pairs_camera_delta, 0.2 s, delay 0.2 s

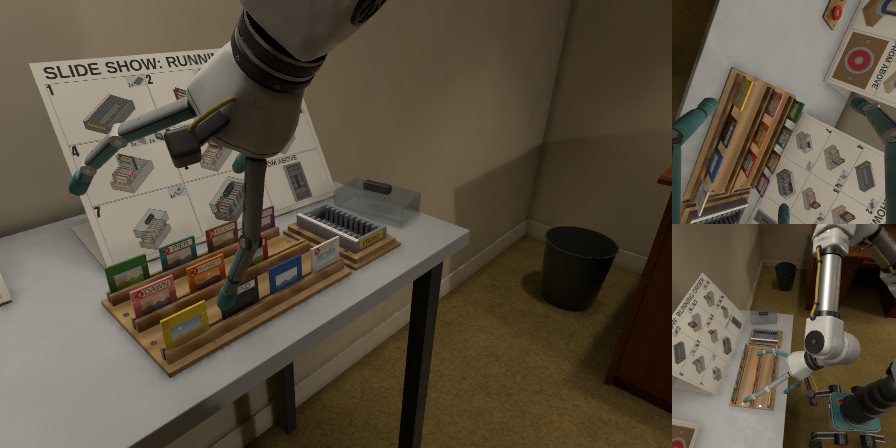R -148 -10 459, -51 50 70, -46 -85 26, 175, tips 0 -96 200, 83 48 200, -83 48 200. Base. Camera 350, 0 -89 -45

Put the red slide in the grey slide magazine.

position x=+4 y=-1 z=+10 rotation rx=-7.5 ry=+7.5 rz=+10.3 grip=-16 thumb thumb_x=+0 thumb_y=+13 thumb_z=+0 index index_x=-10 index_y=-6 index_z=+0 middle middle_x=+10 middle_y=-6 middle_z=+0
